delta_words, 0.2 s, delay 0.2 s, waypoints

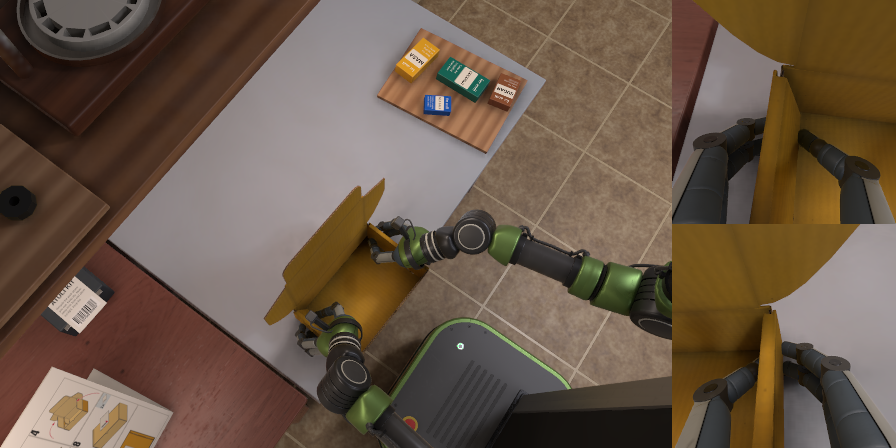R 95 1218 376, -58 70 43, 60 0 80, 4, tips 0 -17 144, 12 4 147, -12 3 145. L -44 1224 188, -46 82 34, 61 1 80, 24, tips 0 22 144, 12 -19 145, -12 -19 144. Base. Camera 1994, 0 95 31, 100 0 0

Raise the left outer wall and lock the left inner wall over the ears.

R down 1 near 1 ccw 1 close 3t500517492i500484492m500488494 L left 3 near 3 tipaway 0 close 24t500478490i500517495m500517496 B500500500
